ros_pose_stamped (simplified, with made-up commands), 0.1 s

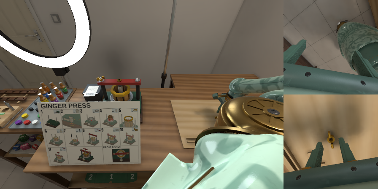R 85 -710 872, 0 0 -100, 71 -70 0, 38. L 154 336 782, -1 0 -100, 0 -100 0, 110. Base. Head -45 41. Camera 111 -60 1423, 53 -53 -66, -71 -71 0
right_pose: {position: {x: 0.0851, y: -0.7096, z: 0.8716}, orientation: {x: -0.923, y: -0.385, z: 0.000, w: 0.000}}
right_gripper: {position: 0.0377}
left_pose: {position: {x: 0.1540, y: 0.3362, z: 0.7815}, orientation: {x: 1.000, y: 0.001, z: -0.003, w: 0.002}}
left_gripper: {position: 0.1100}
base: {forward: 0.0000, left: 0.0000, turn_left: 0.000}
head: {pan: -0.787, tilt: 0.724}

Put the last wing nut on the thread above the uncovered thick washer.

right_pose: {position: {x: 0.0854, y: -0.7098, z: 0.8522}, orientation: {x: -0.923, y: -0.385, z: 0.000, w: -0.001}}
left_pose: {position: {x: 0.1540, y: 0.3363, z: 0.7814}, orientation: {x: 1.000, y: 0.001, z: -0.003, w: 0.002}}
